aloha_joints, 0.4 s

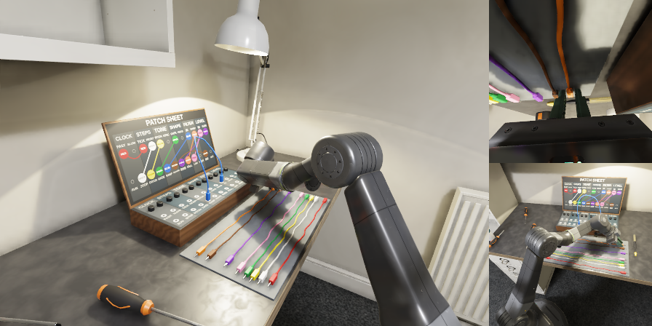R joints 1 50 56 -43 59 -102, 774 -188 762, 32 -59 -74, 88 48 0, 16. Torso joints 135. Camera 66 427 1183, 78 -52 -33, -54 -84 5
[0.015, 0.868, 0.973, -0.747, 1.027, -1.773, 0.14, 0.135]

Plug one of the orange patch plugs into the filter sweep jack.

[0.016, 0.868, 0.973, -0.746, 1.027, -1.775, 0.00, 0.135]
